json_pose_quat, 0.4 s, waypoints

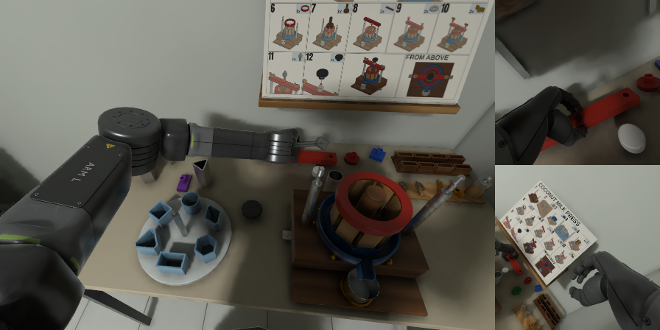R 591 -335 501, 21 15 -97, 79 56 26, 12, tips 14 33 124, 24 60 126, 6 61 125, -10 40 66, -21 39 60. L 660 54 35, 24 -21 -95, -96 -19 -20, 28, tips 14 -24 124, 23 -68 126, 5 -67 125, -10 -41 58, -21 -41 52. Base. Head 18 43. Camera 114 24 575, 63 22 -74, 30 -95 -3
{"right": {"position": [0.591, -0.335, 0.501], "rotation": [0.057, 0.455, 0.881, 0.116], "gripper": 0.012, "thumb": [0.014, 0.033, 0.124], "index": [0.024, 0.060, 0.126], "middle": [0.006, 0.061, 0.125], "ring": [-0.010, 0.040, 0.066], "little": [-0.021, 0.039, 0.060]}, "left": {"position": [0.660, 0.054, 0.035], "rotation": [0.003, 0.753, -0.637, 0.164], "gripper": 0.028, "thumb": [0.014, -0.024, 0.124], "index": [0.023, -0.068, 0.126], "middle": [0.005, -0.067, 0.125], "ring": [-0.010, -0.041, 0.058], "little": [-0.021, -0.041, 0.052]}, "base": [0.000, 0.000, 0.000], "head": [0.309, 0.758]}

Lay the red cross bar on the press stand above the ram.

{"right": {"position": [0.589, -0.335, 0.502], "rotation": [0.058, 0.455, 0.881, 0.116], "thumb": [0.015, 0.033, 0.124]}, "left": {"position": [0.608, 0.031, 0.109], "rotation": [0.009, 0.754, -0.636, 0.166], "gripper": 0.014, "thumb": [0.018, -0.059, 0.111], "index": [0.021, -0.049, 0.120], "middle": [0.005, -0.051, 0.118], "ring": [-0.010, -0.043, 0.055], "little": [-0.021, -0.042, 0.050]}, "head": [0.308, 0.759]}
